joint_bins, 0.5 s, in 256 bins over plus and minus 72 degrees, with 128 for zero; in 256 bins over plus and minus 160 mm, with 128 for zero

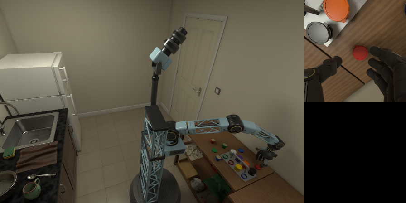R joints 24 65 11 52 -11 64 -63, 909 -297 98, -1 1 -100, 66 75 0, 62, tips 0 -43 176, 30 41 178, 0 42 178, -30 41 178. Torso joints 532. Base. Camera -406 -870 1261, 25 81 -53, 96 -25 7

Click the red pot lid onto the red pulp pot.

127 133 130 120 127 132 120 103 128 128 128 128 128 128 128 128 128 128 128 128 128 128 128 128
